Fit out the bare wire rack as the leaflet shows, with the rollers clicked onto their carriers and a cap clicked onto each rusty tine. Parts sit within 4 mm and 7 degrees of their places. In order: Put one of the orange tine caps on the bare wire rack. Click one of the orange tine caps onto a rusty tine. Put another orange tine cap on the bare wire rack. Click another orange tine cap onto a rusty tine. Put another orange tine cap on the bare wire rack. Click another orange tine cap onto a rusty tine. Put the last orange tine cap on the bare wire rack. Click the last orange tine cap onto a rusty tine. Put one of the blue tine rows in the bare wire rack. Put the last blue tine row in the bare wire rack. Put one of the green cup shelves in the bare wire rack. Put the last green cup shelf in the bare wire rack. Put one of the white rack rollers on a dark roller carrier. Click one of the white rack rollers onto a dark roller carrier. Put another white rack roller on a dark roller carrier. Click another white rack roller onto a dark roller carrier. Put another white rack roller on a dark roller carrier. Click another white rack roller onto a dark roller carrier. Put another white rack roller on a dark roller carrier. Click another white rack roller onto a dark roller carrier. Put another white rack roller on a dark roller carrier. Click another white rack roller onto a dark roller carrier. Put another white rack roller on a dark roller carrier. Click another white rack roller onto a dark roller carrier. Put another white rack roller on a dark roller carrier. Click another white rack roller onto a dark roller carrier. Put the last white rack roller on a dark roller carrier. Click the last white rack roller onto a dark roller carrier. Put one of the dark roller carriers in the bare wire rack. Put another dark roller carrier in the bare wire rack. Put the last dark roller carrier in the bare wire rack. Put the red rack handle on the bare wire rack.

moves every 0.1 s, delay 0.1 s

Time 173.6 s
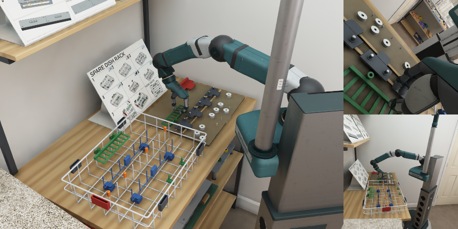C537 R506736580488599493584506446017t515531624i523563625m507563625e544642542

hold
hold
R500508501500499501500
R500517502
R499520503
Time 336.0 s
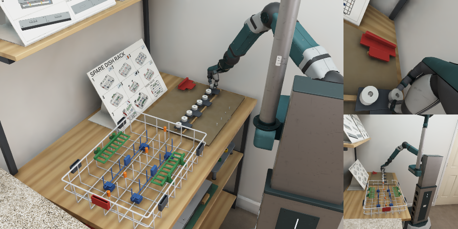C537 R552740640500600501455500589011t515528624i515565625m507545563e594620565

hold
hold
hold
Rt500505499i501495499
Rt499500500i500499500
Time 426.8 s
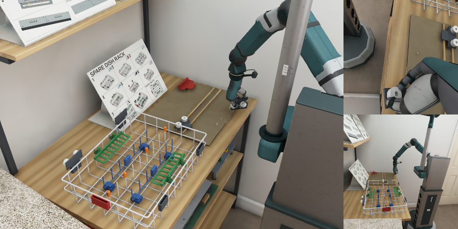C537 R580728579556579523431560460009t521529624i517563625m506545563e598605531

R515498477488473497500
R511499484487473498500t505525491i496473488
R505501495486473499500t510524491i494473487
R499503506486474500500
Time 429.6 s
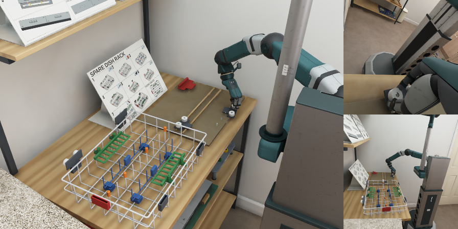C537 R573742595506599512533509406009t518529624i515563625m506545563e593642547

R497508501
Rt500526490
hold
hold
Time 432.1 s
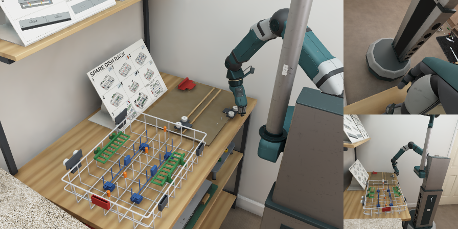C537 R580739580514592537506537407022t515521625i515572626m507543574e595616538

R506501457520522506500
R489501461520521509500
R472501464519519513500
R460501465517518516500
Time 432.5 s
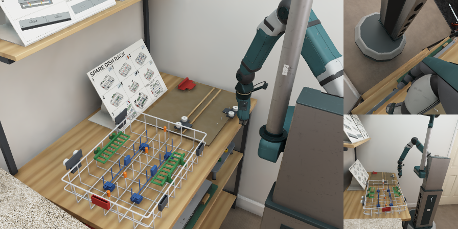C537 R579738563519580557474560425020t515522625i515572626m507543574e596601526

R456502464515517519500
R455501462512516522500
R457501460509514523500
R463500463505512522500
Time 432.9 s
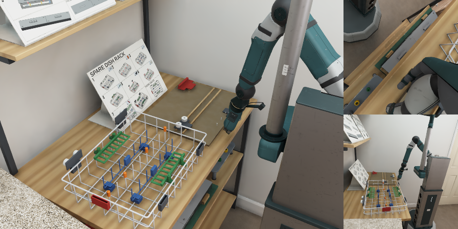C537 R562738550514572568441561447020t515522625i515572626m507543574e588597515

R471501468503509519500
R482501479501505513500
hold
hold
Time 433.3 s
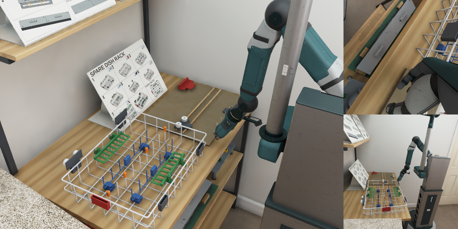C537 R552738540506571570423548457020t515522625i515572626m507543574e581598509

hold
R499500499
R499500499500500500500
B502500498
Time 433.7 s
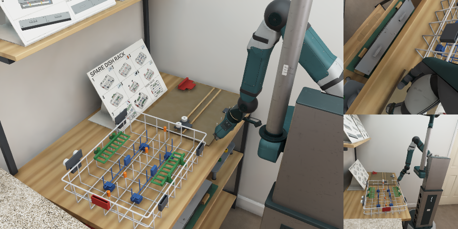C537 R552739539505571570423548457020t515522625i515572626m507543574e581598509

R500500500 B508500487
B518500471
R502500502 B528499454
B536498441
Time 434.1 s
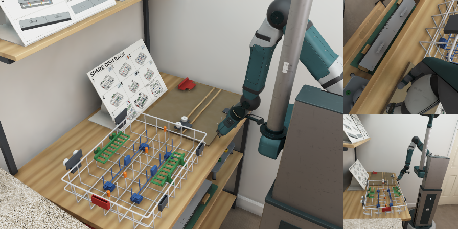C537 R558739547509571569421548461020t515522625i515572626m507543574e584598513

B542497432
R501500500 B545497428
B546497427
B544497430
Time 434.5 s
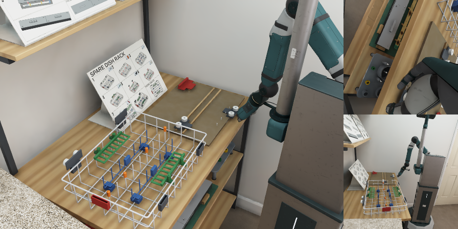C537 R587739572523571566415548477020t515522625i515572626m507543574e604598533

B540498436
B534498447
R499499499 B525499460
B515499476
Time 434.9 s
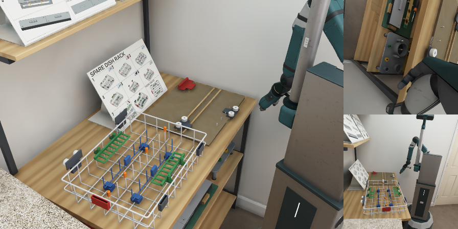C537 R616739590534572561412548492020t515522625i515572626m507543574e628598549

R498499499
hold
hold
hold
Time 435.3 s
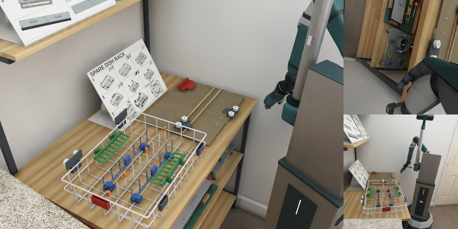C537 R620738592535571560412548495020t515522625i515572626m507543574e634598552

hold
hold
R492500500502504505500
R485501501505508511500
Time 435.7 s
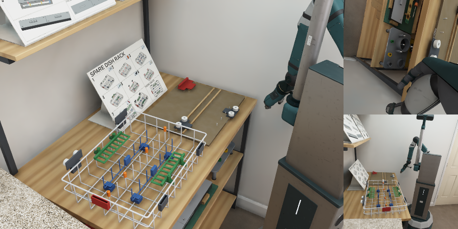C537 R620738592535572560412547495020t515522625i515572626m507543574e634598552

R480502501506510514500
R480502500505509515500
R480502500505509516500
R480501499505508516500
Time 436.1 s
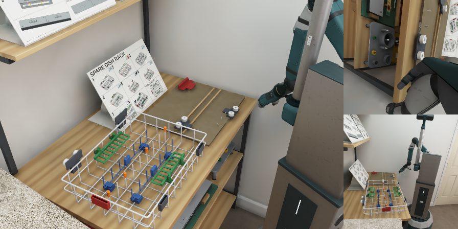C537 R612739593529573561405529510020t515522625i515572626m507543574e630601553

R479501499504507516500
R479502498503507517500
R480502498503507517500
R481502497503506517500
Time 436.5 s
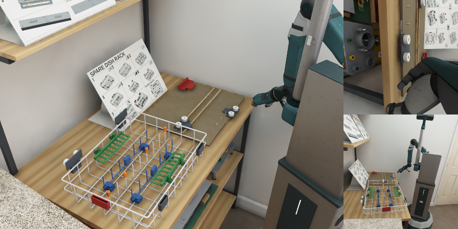C537 R604740593519576562403505522020t515522625i515572626m507543574e625607554

R481501497502506518500
R480501497502505518500
R480502497502504518500
R481502496501504518500
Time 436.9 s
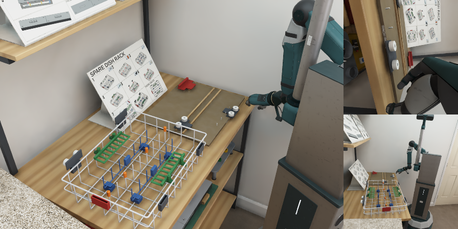C537 R596740592505577564407481530020t515522625i515572626m507543574e619614556

R481502495500503518500
R481502495500503518500
R481502495500502518500
R481502495500501519500
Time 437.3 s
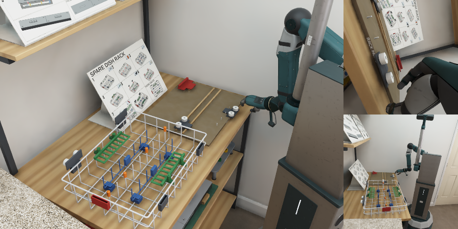C537 R587741590488576564416458535020t515522625i515572626m507543574e614622557

R481502495499501519500
R482503494499500518500
R482503494499500518500
R484502494499499516500
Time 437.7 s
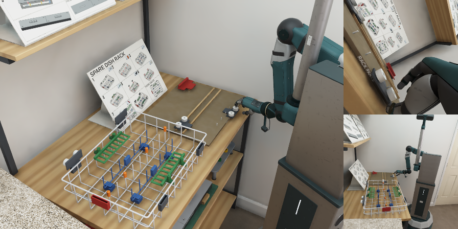C537 R579742588470571563430438536020t515522625i515572626m507543574e609632557

R490501496499499510500
R496500498
R499500499500500501500
hold
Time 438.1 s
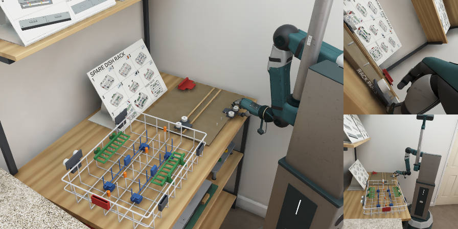C537 R575742587461568562438431537020t515522625i515572626m507543574e606638557

R500500500t500507500i500494500
hold
Rt500506500i500494500
Rt500506500i500494500
Rt501508498i501492498m500500499
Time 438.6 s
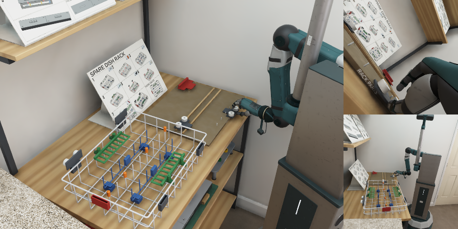C537 R575742587461568562438430537011t515528625i515566626m507543574e606638557

Rt500502499i500497499m499500500
R500501500i500499500
R501505500t500498501
R501509501
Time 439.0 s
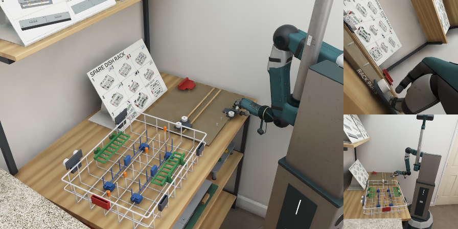C537 R575742587461568562438431537004t515533624i516561625m506543574e606638557

R501511501
R500511501
R498507502
R496503503t500499500
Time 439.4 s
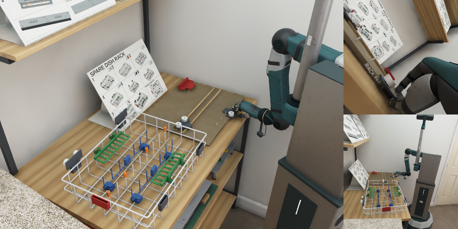C537 R575746587461568562438430537004t515533624i515561625m506543574e606642558

R496501503t500497500
R497499502501500501500t501496501
R498498501501500502500t501495501
R499498500502500502500
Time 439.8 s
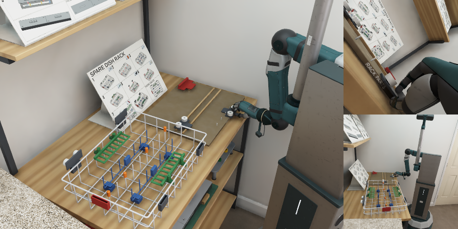C537 R574747588460567563438430536003t515534624i515561625m506543574e605643558

R500497500502500502500
R500497500501500502500
R501497500501500503500
R501497499t500501500
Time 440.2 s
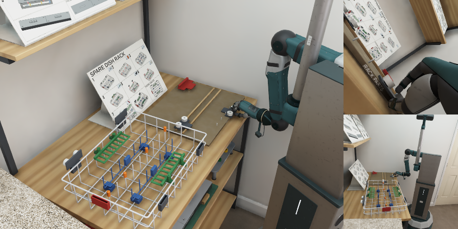C537 R574746588459565564440428535007t515530625i515561625m506543574e605643558

R500497500502500502500t500502500
R500497500502500502500
R500497500501500503500
R500497500501500502500
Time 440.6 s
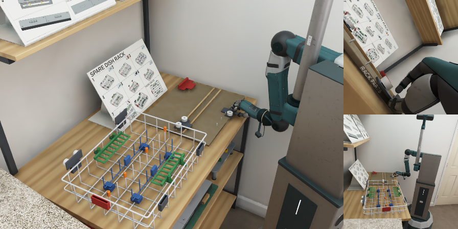C537 R574744588457562565443425533006t515531625i515561625m506543574e605645558

R500498500501500502500t500502499
R500498500502500502500
R500498500502500503500t500503499
R500498500
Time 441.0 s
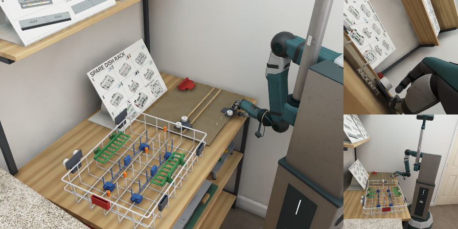C537 R574743588455560566445423532006t515531624i515561625m506543574e605645558

R499497501501500502500
R498497501501500502500t500503500
R496499502501500502500
R493500504t500504499
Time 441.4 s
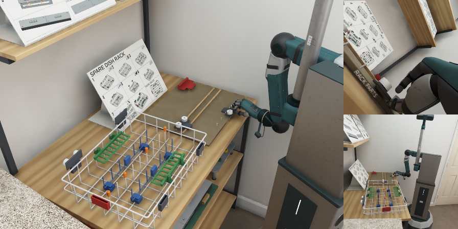C537 R574742588453557567448421531006t515531625i515561625m506543574e605646558

R492499505t501505499
R492498505t502506499
Rt503507499
R496499502501500500500t504508499
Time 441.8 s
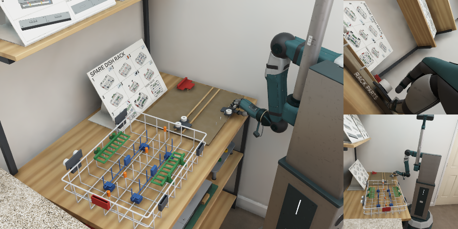C537 R572742589452557567448420531008t512529625i515561625m506543574e605646558

Rt505509498
hold
Rt505508498
Rt504507499i500498500
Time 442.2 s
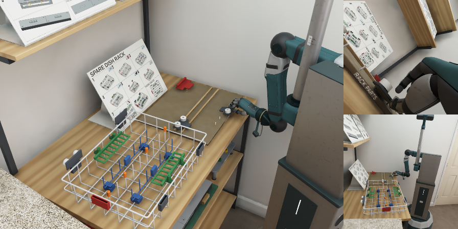C537 R571742590453557567448420530005t513532624i515561625m506543574e605646558

Rt503505499i501496499m500500499
Rt502508498i501492498m501500497
Rt503513496i502488496
Rt503513496m500500497
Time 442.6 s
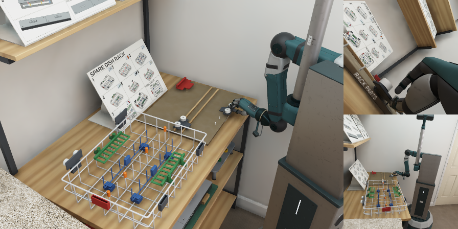C537 R571742590453557567448420530002t513533624i516557624m506543573e605646558

Rm500500497
Rt503507498i500498499m500500497
Rt502501500i499503501m500500497
Rt503502500m500500497
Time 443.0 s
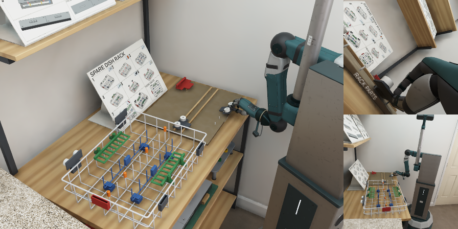C537 R571741590452556567448420530000t513539622i517550622m506544569e605646558

R498500501i500502501
R498493501t503504499i500499500
R498483501t503505499i500497499m500501499
R499477501t503506499i501496499
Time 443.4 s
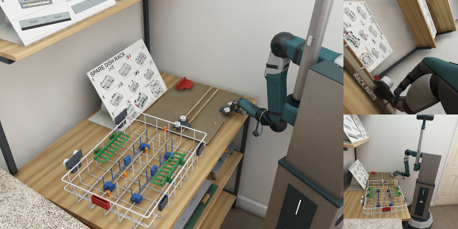C537 R571740590452556568448420530000t513539623i517553623m506544567e605645558

R500476500t502506498i501495498m500501499
R500484500t501507498i501494498m500500498
R500493500t500500502i499502502m500499509
Ri499502502
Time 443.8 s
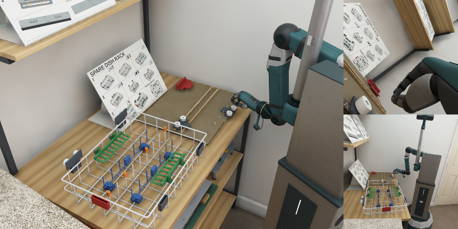C537 R571732590452556567448420530000t515541623i517552623m506545565e606636556

Rt501501501i500499501
Rt501503500i501497500
R503503497498500498500t500501500i500498500
R508508495496500494500t500496500i499504500
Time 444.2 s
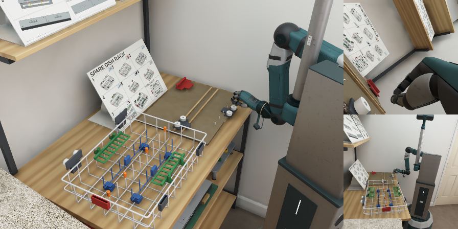C537 R571732590452556568448420530000t515541625i517553626m506544574e606636556

R511511493495501492500t501492500i499507500
R511512493494501492500t500493500i499508500
R508517495495500494500t500495500
R505521498498500496500
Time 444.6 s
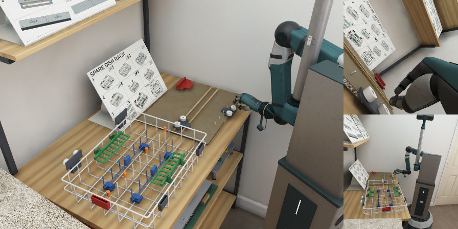C537 R575736588458565564441427535001t515535625i516559626m506544575e607634556

R502517499499500498500
hold
R500501499
hold
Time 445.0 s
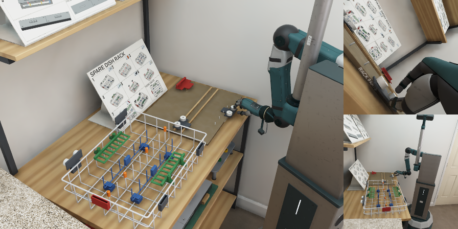C537 R576742587461568562438430537005t515533625i515561626m506544575e606638557

hold
R499503501
R497507502
R496509502
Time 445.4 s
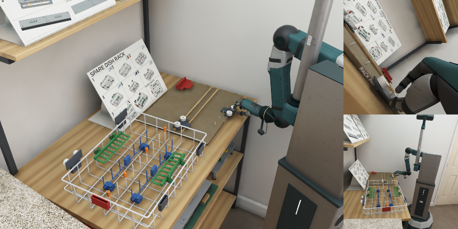C537 R576743587461568562438431537005t515533625i515561626m506544575e606639557

R495510502
R495508502
R494505503500499500500
R494502503
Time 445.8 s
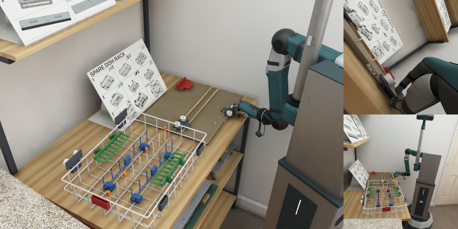C537 R574747588460568562438430537003t514534624i515561626m506544575e605642557

R495501503
R497500502t501496501
R499499501501500501500
R500498500502500502500t502496501
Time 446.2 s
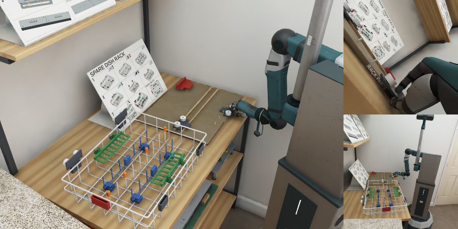C537 R572747589460568562438430536003t514534624i515561626m506544575e605642557

R500497500502500502500t502496500
R500497500501500502500
R500497500501500502500t500499500
R500497500501500502500t499501500
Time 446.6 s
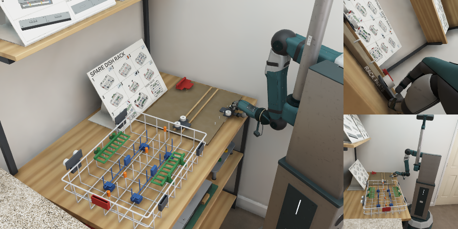C537 R572745589458565563440428535007t516530624i515561626m506544575e605643557

R500497500501500502500t499502500
R500497499501500502500
R501497499502500503500
R500497500
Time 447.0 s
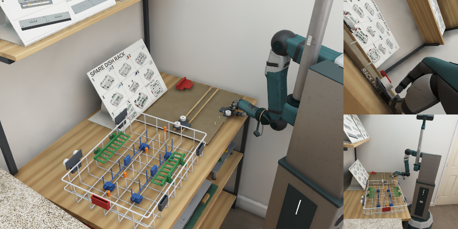C537 R572744589457563564442426534006t515532624i515561626m506544575e605643557

R500498500501500502500
R500497500501500502500
R500498500502500502500
R500498500502500502500
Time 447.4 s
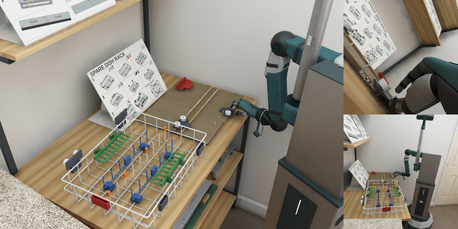C537 R572743589455560566445423532005t515532624i515561626m506544575e605644557

R500498500501500502500
R500497500501500502500
R500498500501500502500
R498499501501500502500
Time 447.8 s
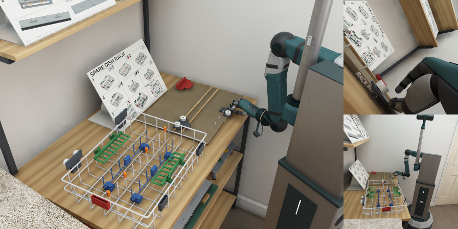C537 R572742589453558567447421531005t515532624i515561626m506544575e605645558

R496500503
R494499503
R494498503
R495498503
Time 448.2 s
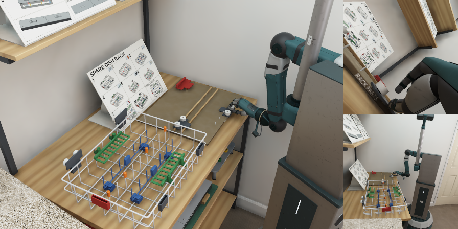C537 R571742590452557567448420530008t514529625i515561626m506544575e605646557

Rt502505499
hold
Rt503507499
Rt502506499i500498500
Rt502508498i501495498m500500499
Rt502511498i501492498m500500497
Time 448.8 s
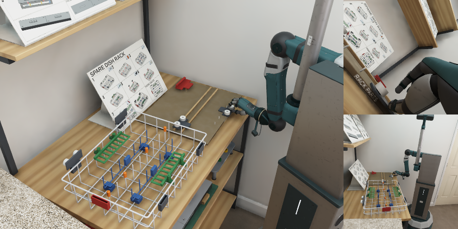C537 R570741590452557567447421530008t513528625i515560626m506544575e605645557

Ri501494498
Rm500500497
Rm500500497
Rt502503500i499505502m500500502
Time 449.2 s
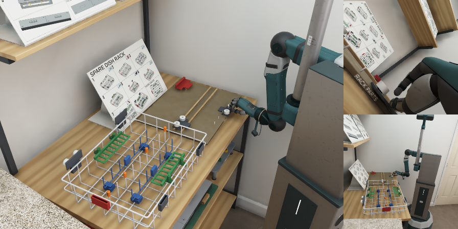C537 R570741590452557567447421530001t513533625i517553623m507544571e605645557

Rt502502500i499503502m500500504
R498492501i500500502
R498482501i500496500
R498476501t502503499i501494500
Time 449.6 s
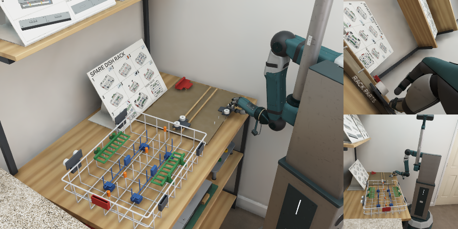C537 R570739590452557567447421530003t513531625i516556626m507544574e605644557

R498476500t502508499i501497499
R500484499500500500500t501511497i501494497m500500498
R500493500t500502500i500501500m499500500
Rt500503501i500500501
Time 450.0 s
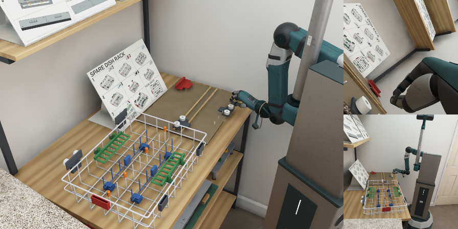C537 R569732590452557567447420530000t515539624i517551624m507544574e606635556

R500500500t500503501m500500501
Rt500499500i499501500
R504503497499500498500t500493499i498511500
R508508495497500494500
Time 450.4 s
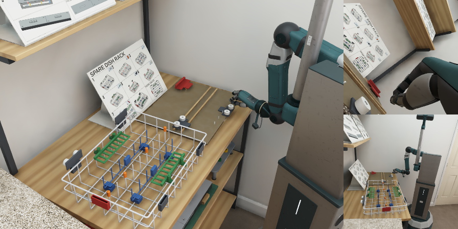C537 R569732590452557567447420530000t515538625i516552626m506544574e606635556

R511511494495501492500i499507499
R511513494495501492500
R508517496496500494500
R505521497497500496500
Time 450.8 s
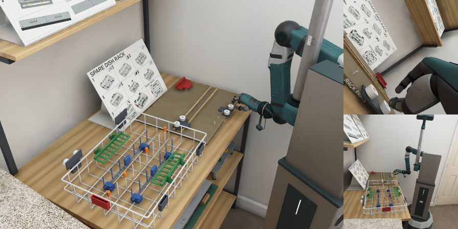C537 R574737588459566563440428535004t515533624i515561625m506544574e607634556

R502516499i500501500
R501507500
hold
hold
